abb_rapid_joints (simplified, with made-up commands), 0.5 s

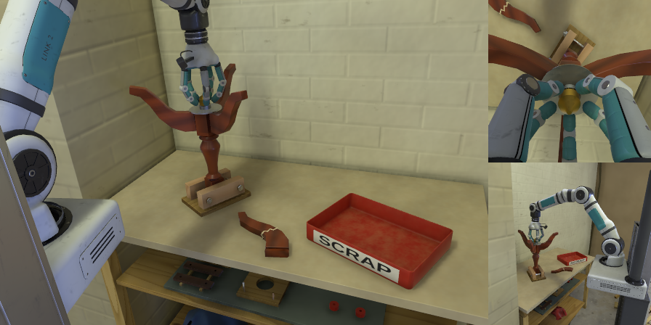R joints 12 31 79 0 69 -39, 658 -130 322, 0 0 -100, 89 45 0, 37, tips 0 -26 146, 25 -9 147, 15 22 147, -16 21 146, -25 -8 146. Torso joints 673. Base. Camera -384 -452 626, 89 19 -42, 17 -98 -8
MoveAbsJ [12.4,31.5,79.2,0.1,69.0,-39.3], v10, fine, tool0;
g_MoveTo 36.9;
Set_thumb [0.0,-26.1,146.4];
Set_index [25.4,-8.7,146.9];
Set_middle [15.5,21.9,146.7];
Set_ring [-15.7,21.2,146.3];
Set_little [-25.5,-8.0,146.4];
Set_torso [673.3];
Set_base [0.0,0.0,0.0];

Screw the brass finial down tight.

MoveAbsJ [12.5,31.4,79.2,0.2,68.9,-99.7], v10, fine, tool0;
Set_index [26.0,-8.9,147.0];
Set_middle [15.0,21.3,146.4];
Set_ring [-15.7,21.1,146.4];
Set_little [-25.9,-8.4,146.6];
Set_base [0.0,-0.1,0.0];
